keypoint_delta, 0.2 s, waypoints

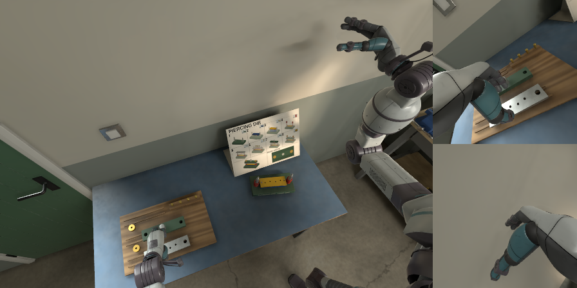R 414 415 700, -91 0 41, 41 -6 91, 119, tips 21 -14 152, 30 130 154, 6 130 155. L -264 1057 161, 0 100 1, 34 1 -94, 64, tips 21 -16 153, 34 -100 155, 9 -100 155. Base. Camera 1156, -2 83 55, 100 3 0

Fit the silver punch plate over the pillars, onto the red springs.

R500500502500499497498499498t500500500i500500500m500500500 L501531497504499496498499503t500500500i500500500m500500500 B500500500
